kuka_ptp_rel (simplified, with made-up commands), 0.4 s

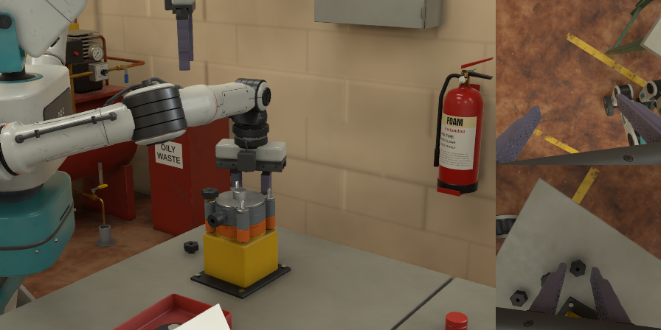R joints 104 4 -103 71 -72 83 -11, 499 19 38, 0 0 -100, 97 -26 0, 42. L joints 3 136 10 87 136 -102 5, 351 445 296, 0 0 -100, 0 -100 0, 128. Torso joints 229. Camera 484 -1299 572, 1 95 -30, 100 -1 -2

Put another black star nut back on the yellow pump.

R: PTP_REL {A1 -1.39, A2 -0.06, A3 -1.13, A4 0.61, A5 -0.94, A6 -1.81, A7 3.01}
